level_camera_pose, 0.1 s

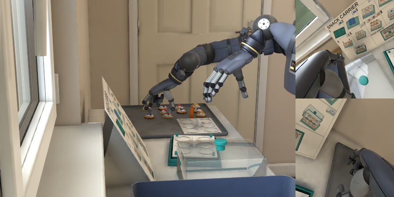R 40 527 1773, -2 100 0, -99 -2 16, 34, tips 15 13 112, 15 81 113, 7 43 74, -10 40 66, -21 39 60. L 226 359 1381, 0 100 0, 97 0 22, 96, tips 15 12 123, 21 -106 124, 4 -106 125, -13 -107 122, -28 -104 102. Base. Camera 1411, 0 26 97, 100 0 0
R510632693498600500401498516034t500500500i500500500m500500500r500500500l500500500 L556590595500600500597500522096t500500500i500500500m500500500r500500500l500500500 B500500500

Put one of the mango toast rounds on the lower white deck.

R502632704499600500402499519035t500499500i500501499
